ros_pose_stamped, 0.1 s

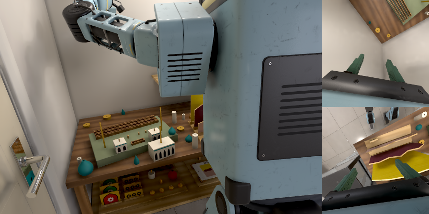R 341 -131 279, 0 0 -100, 0 100 0, 110. L 526 529 465, 20 27 -94, -80 60 1, 64. Base. Camera -463 317 513, 91 -4 -41, -7 -100 -5
right_pose: {position: {x: 0.3412, y: -0.1312, z: 0.2787}, orientation: {x: 0.000, y: -1.000, z: 0.001, w: 0.000}}
right_gripper: {position: 0.1100}
left_pose: {position: {x: 0.5256, y: 0.5295, z: 0.4649}, orientation: {x: -0.438, y: 0.883, z: 0.078, w: 0.152}}
left_gripper: {position: 0.0639}
base: {forward: 0.0000, left: 0.0000, turn_left: 0.000}

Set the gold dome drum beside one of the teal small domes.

right_pose: {position: {x: 0.3408, y: -0.1320, z: 0.2790}, orientation: {x: 0.000, y: -1.000, z: 0.000, w: 0.000}}
left_pose: {position: {x: 0.5251, y: 0.5288, z: 0.4654}, orientation: {x: -0.438, y: 0.883, z: 0.078, w: 0.152}}
base: {forward: -0.0051, left: 0.0272, turn_left: 0.002}
